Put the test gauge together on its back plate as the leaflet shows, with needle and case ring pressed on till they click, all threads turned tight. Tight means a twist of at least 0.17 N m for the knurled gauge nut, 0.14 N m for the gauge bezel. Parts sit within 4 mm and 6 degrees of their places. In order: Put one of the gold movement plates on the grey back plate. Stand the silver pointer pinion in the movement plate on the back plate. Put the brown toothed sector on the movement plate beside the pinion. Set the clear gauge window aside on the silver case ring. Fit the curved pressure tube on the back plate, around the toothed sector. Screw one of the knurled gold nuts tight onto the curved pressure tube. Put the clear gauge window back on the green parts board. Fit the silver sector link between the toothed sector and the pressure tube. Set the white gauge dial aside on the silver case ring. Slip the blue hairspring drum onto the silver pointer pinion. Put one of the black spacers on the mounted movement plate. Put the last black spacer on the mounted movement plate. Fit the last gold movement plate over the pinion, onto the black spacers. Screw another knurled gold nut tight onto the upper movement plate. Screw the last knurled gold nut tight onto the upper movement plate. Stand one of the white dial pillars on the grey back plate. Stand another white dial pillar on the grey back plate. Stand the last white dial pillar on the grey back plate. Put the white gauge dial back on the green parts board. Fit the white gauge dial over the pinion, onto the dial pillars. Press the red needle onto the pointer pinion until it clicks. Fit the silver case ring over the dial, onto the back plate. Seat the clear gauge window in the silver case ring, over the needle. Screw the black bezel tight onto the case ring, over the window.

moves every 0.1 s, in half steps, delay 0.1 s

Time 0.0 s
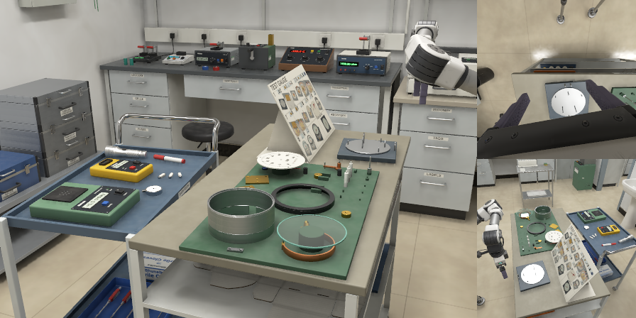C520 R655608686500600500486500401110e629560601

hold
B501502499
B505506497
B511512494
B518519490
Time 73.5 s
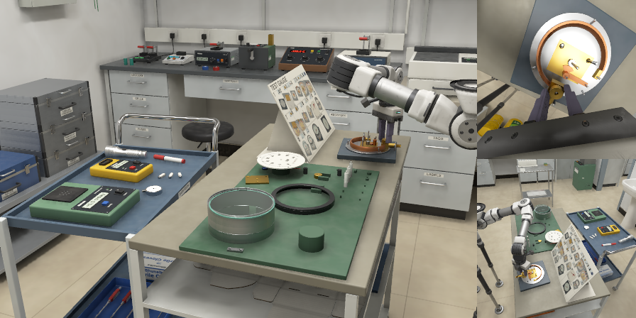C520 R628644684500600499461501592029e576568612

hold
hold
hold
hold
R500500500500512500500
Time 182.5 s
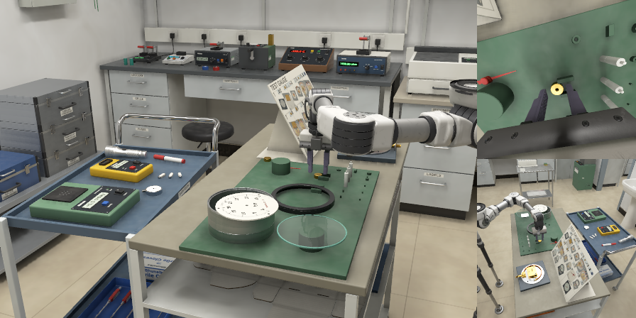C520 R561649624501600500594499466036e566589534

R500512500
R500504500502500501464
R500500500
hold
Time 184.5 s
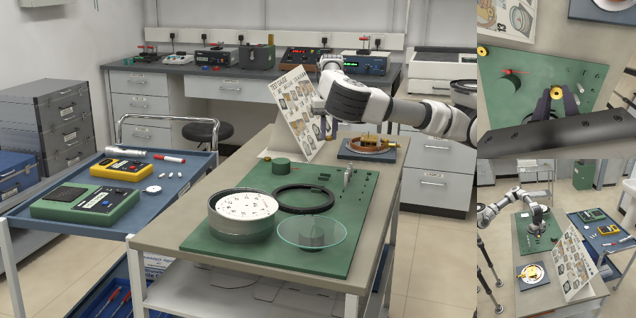C520 R572626639500600499599500511022e565572547

R565490591502420501500
R565488591502420501500
R564488590500422500500e506490603
R564488590500422500500e508502603
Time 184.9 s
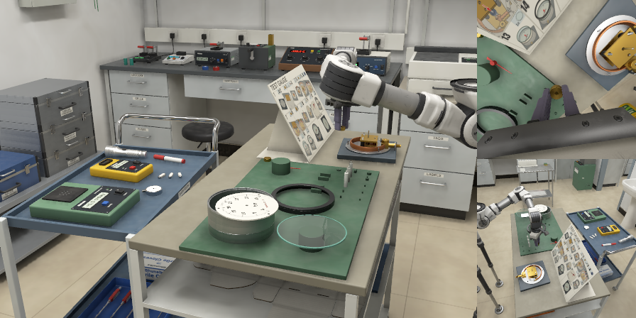C520 R585623658500600500578500562022e565564568

R564488590500422500500e518492601
R564486590501422503500e524494602
R564486588501422503500e527506601
R564490588502422501500e535500600
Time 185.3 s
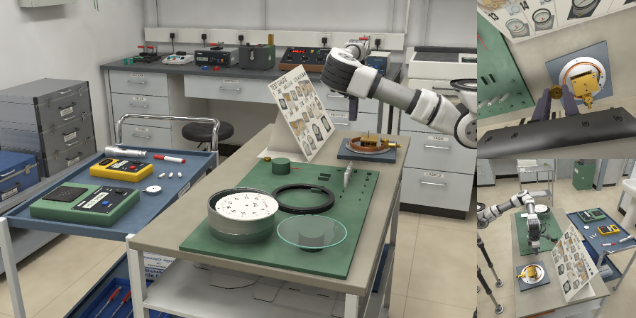C520 R598621677500600499533501594022e568563590

R562494590500422500500e545488593
R560504582500428500500e548490586
R540542554502452501500
R516580524502478501500
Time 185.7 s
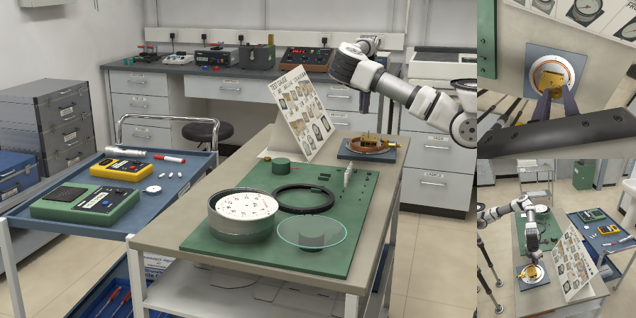C520 R609620693500600498486502599022e577562610

R500590504
R500572500
R500538500
R500512500
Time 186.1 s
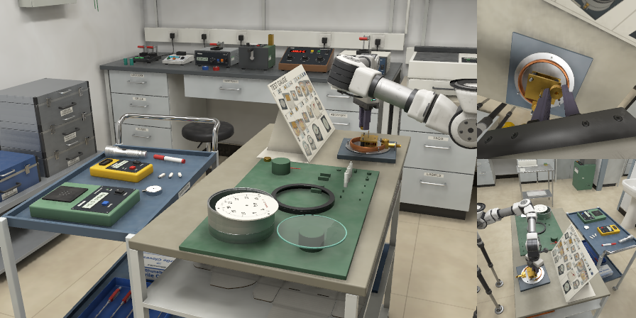C520 R611637696500600499477501597022e577569614

hold
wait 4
R501502498
R503506499501500498500
R503510499502500496500
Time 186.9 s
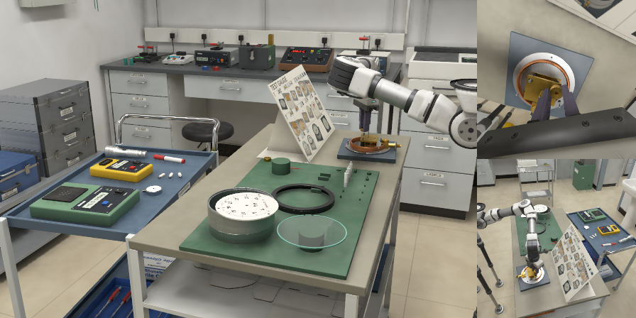C520 R612638696500600499477501597022e576570614

R500510500
R500510500
R500510500
R500508500
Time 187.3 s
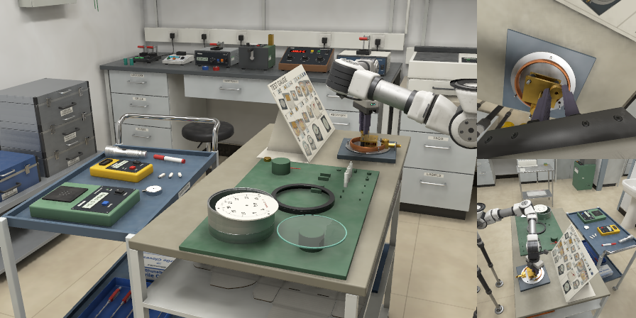C520 R612640696501600500477501597022e576571613

R500508500
R500506500
R500506500
hold
R500500500
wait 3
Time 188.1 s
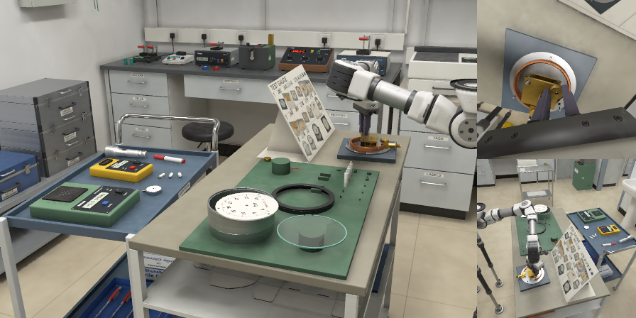C520 R612641696501600500477501597022e576572614

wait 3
R500500500500508500500
R500502500503546499500
R500502500503588499500
R500502500503612499500
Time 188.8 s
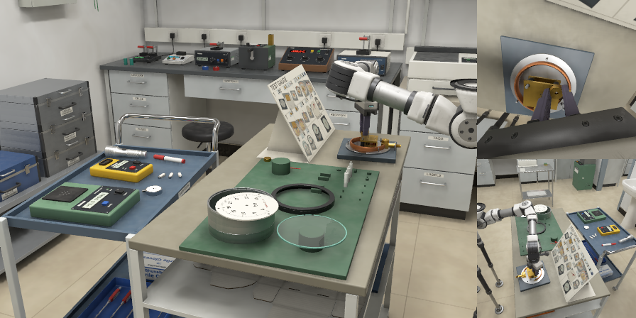C520 R612641696501600500498500600022e575572613

R500502500502616501500
R500502500503616499500
R500502500503616499500
R499502497503616499500
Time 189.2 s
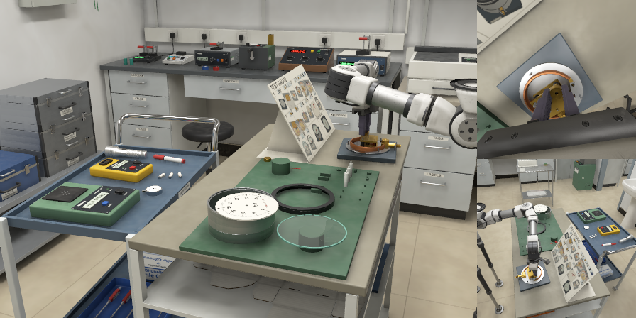C520 R612641696502600500572499569022e575576614

R499502497503616499500
R499502497501618498500
R499502497500618500500
R499502497500616500500
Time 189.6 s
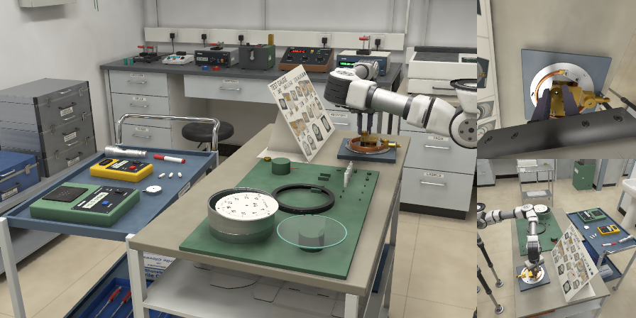C520 R612641696501600500600498492022e574579614

R499502497501616498500
R499502497501616498500
R498502499501616498500
R498502499500616500500
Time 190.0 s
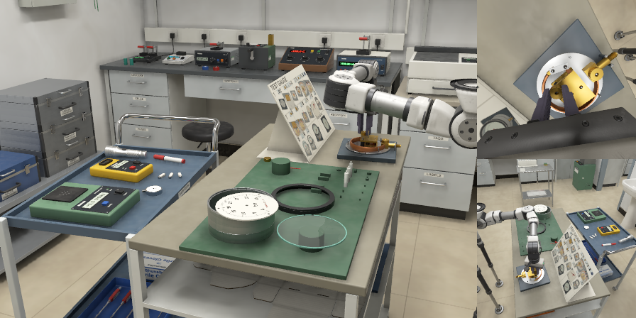C520 R612641696502600499562499421022e574582614

R498502499502618501500
R496502498502618501500
R496502498503616499500
R496502498502616501500
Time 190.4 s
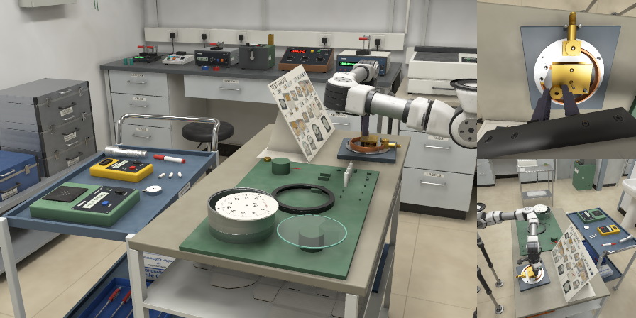C520 R612641696501600499483499402022e574584614

R498502499502616501500
R498502499502616501500
R498502499500616500500
R498502499502616501500
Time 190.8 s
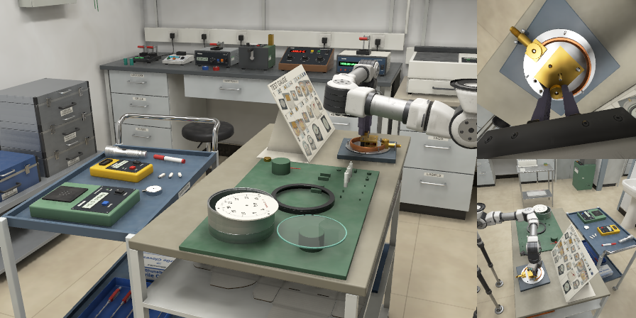C520 R612641696501600499416500446022e573586614

R498502499503610499500
R498502499500570500500
R498502499500528500500
hold
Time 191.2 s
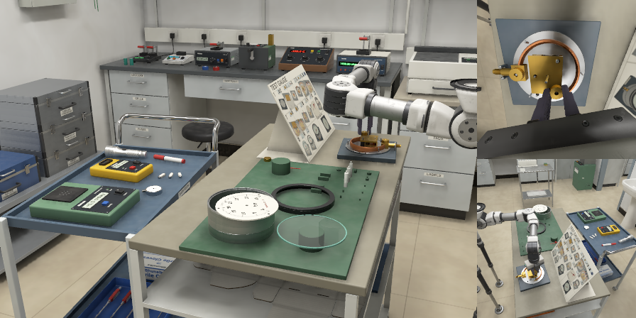C520 R612641696501600500400501505022e573587614

hold
R500500500500500500500
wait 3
R500500500500500500510
R500500500500500500506
hold
hold
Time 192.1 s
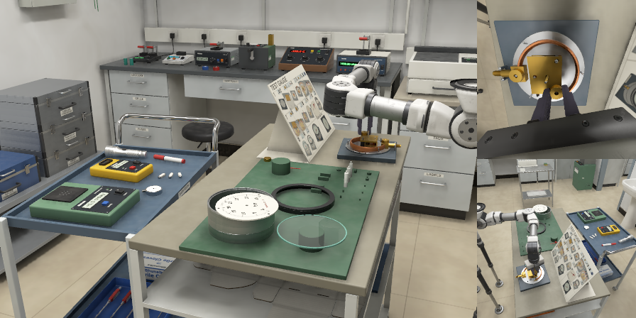C520 R612641696501600500400501507022e573587614

hold
hold
R500500500500496500500
R498500499500464500500
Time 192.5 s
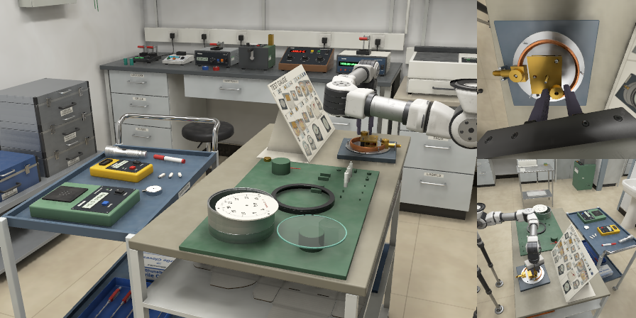C520 R612641696501600500400501507028e573587614

R498502499498422499500
R498502499498396499500
R500500500497392501500
R500500500499392502500
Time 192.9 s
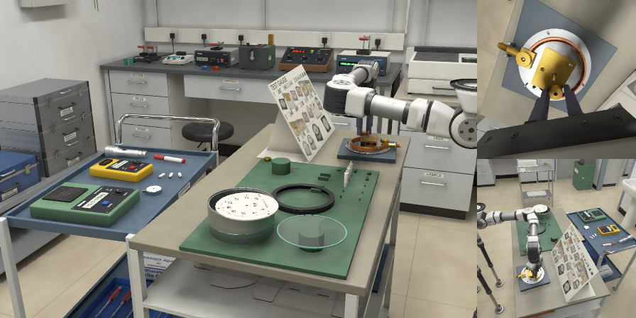C520 R612642696501600499412501453028e573586614

R500500500500390500500
R500500500500390500500
R500500500498390499500
R502500501498390499500e500498500
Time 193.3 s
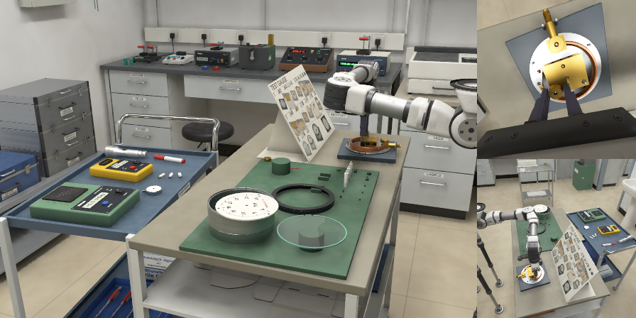C520 R612642696501600499471500404028e573584614

R500500500498390499500
R500500500499390502500
R500500500499390502500
R503500499498392499500
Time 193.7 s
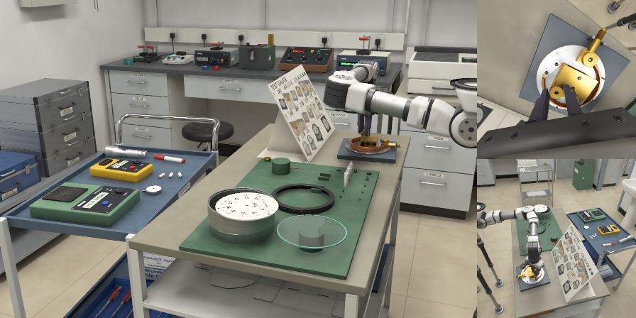C520 R612642696501600499547499412028e574582614

R500500500498390499500
R497500501500390500500
R500500500499390502500
R501500498498390499500
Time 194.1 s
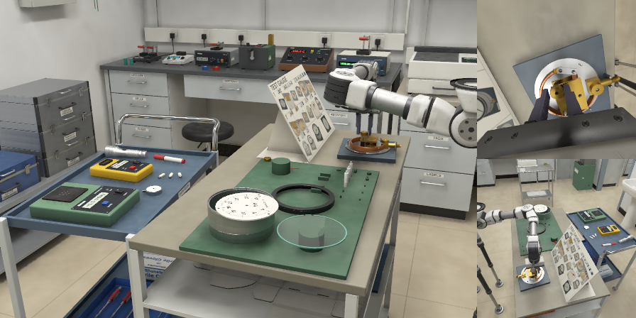C520 R612642696502600500596498471028e574580614

R502500501498390499500
R500500500499392502500
R500500500499392502500
R500498500500390500500
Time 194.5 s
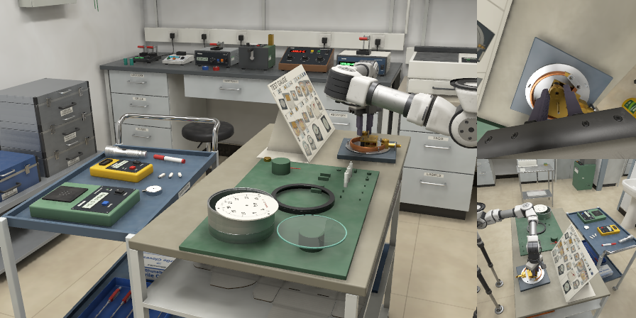C520 R612642696501600500588499547028e574576614

R500500500498390499500
R500500500498390499500e504486500
R500500500497390501500
R500500500499390502500
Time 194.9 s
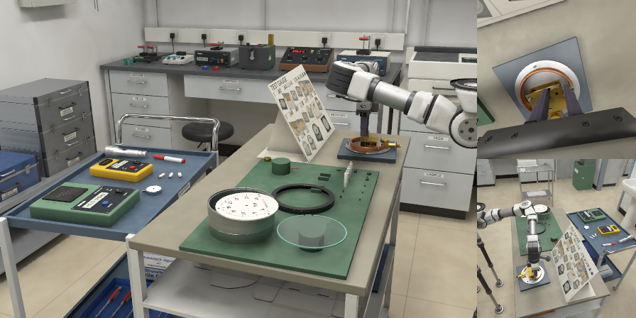C520 R612642696502600500529500596028e575572613

R502498501500392500500
R500500500500392500500
R500500500498392499500
R500500500498424499500
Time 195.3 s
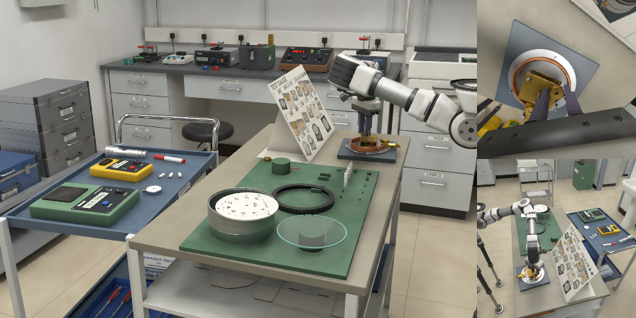C520 R612642696501600501453500588028e577568613

hold
R500500500500494500500
R500500500500500500472
hold
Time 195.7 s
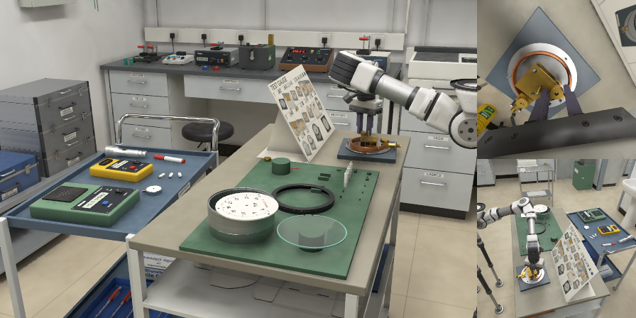C520 R612642696501600500433501575028e578566613

hold
hold
hold
hold
R500500500500504500500
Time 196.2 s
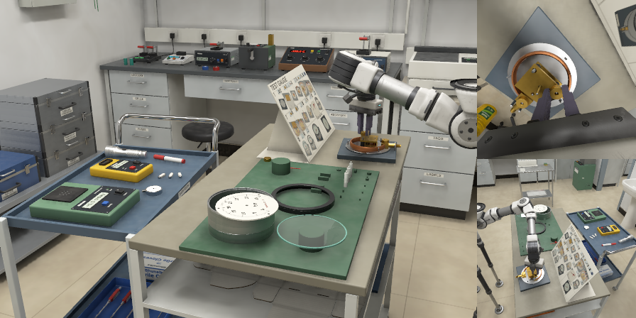C520 R612642696501600500434501575022e578566613

R500500500500536500500
R500500500500578500500
R500500500502604501500
R500500500502612501500
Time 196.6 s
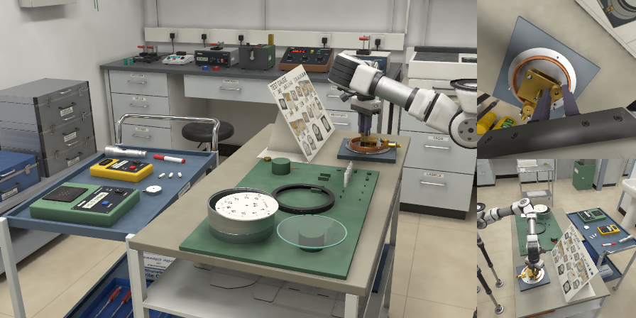C520 R612642696501600500464501593022e577567613

R500500500503612499500
R500500500503612499500
R500500500503612499500
R500500500503612499500
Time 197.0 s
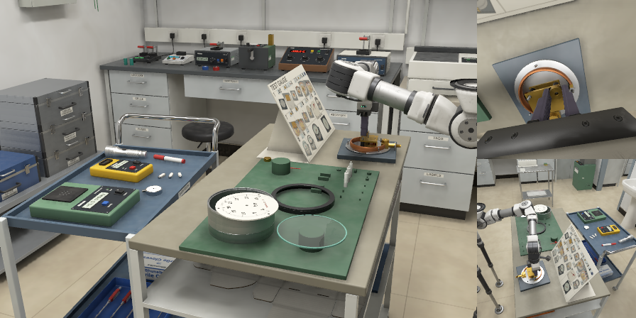C520 R612642696501600500533500594022e576572614

R500500500503612499500
R501500498503612499500
R499500497503612499500
R499500497501612498500
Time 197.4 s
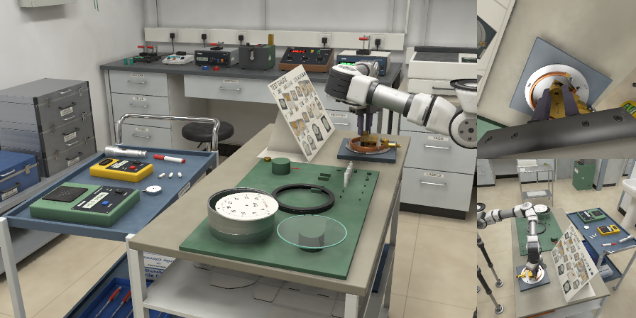C520 R612642696501600499595499532022e575576614

R499502497501612498500
R499502497501612498500
R499502497501612498500
R499502497501612498500
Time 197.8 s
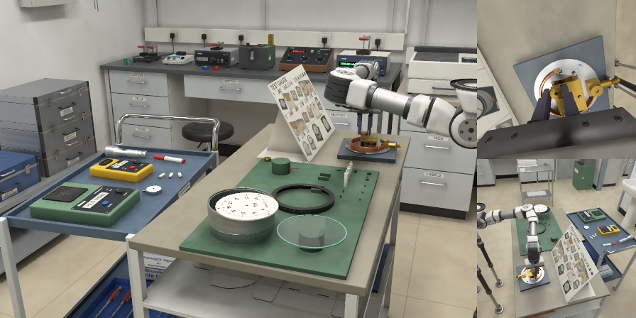C520 R612642696501600500589499454022e574579614

R498502499501612498500
R498502499500612500500
R498502499500612500500
R498502499500612500500
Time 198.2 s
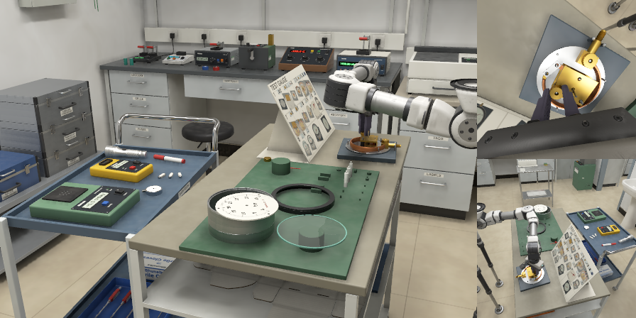C520 R612642696501600499529499404022e574582614

R496502498500612500500
R496502498503612499500
R498502499503612499500
R498502499502612501500
